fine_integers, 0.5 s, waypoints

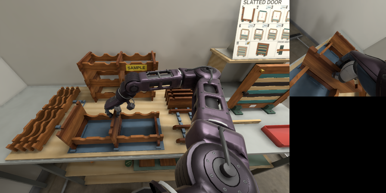R 433 -153 955, 0 2 -100, 64 77 2, 7, tips 13 30 104, 19 49 106, 6 49 105, -9 36 47, -17 32 47. Base. Head -42 42. Camera 113 -58 1351, 55 -49 -67, -66 -75 0
43284,-15308,95541,-10692,-29496,-288,651,1260,2983,10428,1940,4881,10561,556,4906,10484,-857,3627,4712,-1717,3182,4674,0,0,0,-7269,7340

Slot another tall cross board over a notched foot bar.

43292,-15313,95586,-10698,-29506,-299,2123,1140,1970,10307,1941,5381,10561,656,5406,10384,-886,3561,4671,-1626,3047,4917,-2,-13,1,-7264,7340
